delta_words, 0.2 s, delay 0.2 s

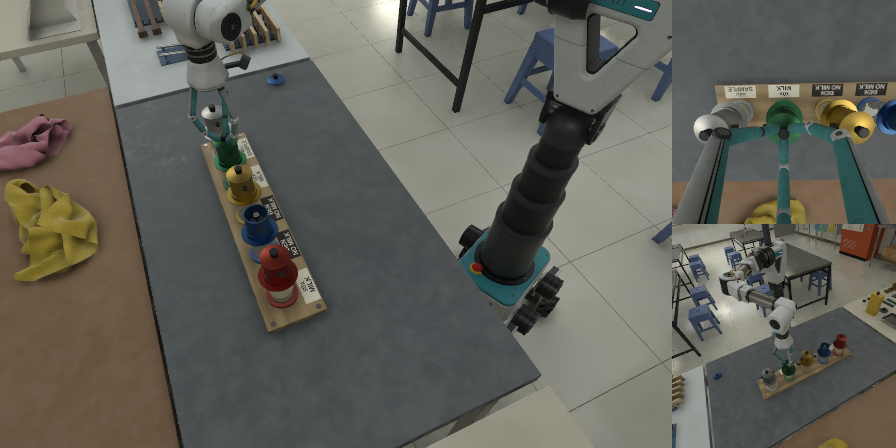R -272 686 810, 0 100 0, -13 0 -99, 14, tips 0 -14 199, 12 6 200, -11 6 200. Base. Camera 860, -1 78 62, 100 2 0

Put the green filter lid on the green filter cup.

R up 8 open 10t500493500i506504500m493504500 B500500500
